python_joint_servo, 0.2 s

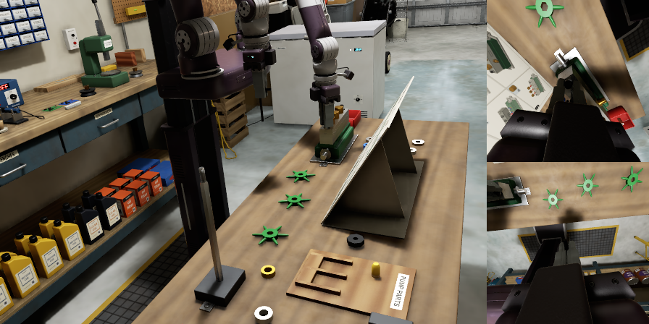R joints 16 -13 34 127 0 32 -20, 279 -250 1078, 0 0 -100, 8 -100 0, 5. L joints -36 40 26 86 0 28 -101, 401 -54 930, -1 1 -100, -68 74 1, 17. Torso joints 801. Base. Camera 772 -1284 1385, -44 80 -40, 89 44 -11
right.servo_j([0.271, -0.222, 0.598, 2.215, 0.002, 0.554, -0.350])
right.gripper.move(0.005)
left.servo_j([-0.621, 0.701, 0.461, 1.493, -0.007, 0.495, -1.771])
left.gripper.move(0.017)
torso.move(0.801)
base.move(0.000, 0.000, 0.000)

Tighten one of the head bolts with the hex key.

right.gripper.move(0.000)
left.servo_j([-0.620, 0.654, 0.457, 1.523, -0.014, 0.509, -1.740])
left.gripper.move(0.024)
